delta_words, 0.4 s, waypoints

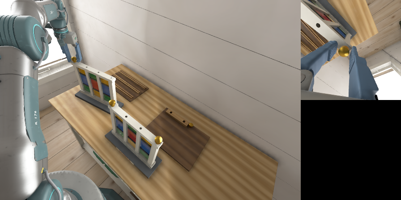R -397 483 716, 0 100 0, -100 0 0, 38. Base. Camera 1500, 8 73 68, 99 -11 0

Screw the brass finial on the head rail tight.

R right 8 down 1 near 15 ccw 56 B500500500
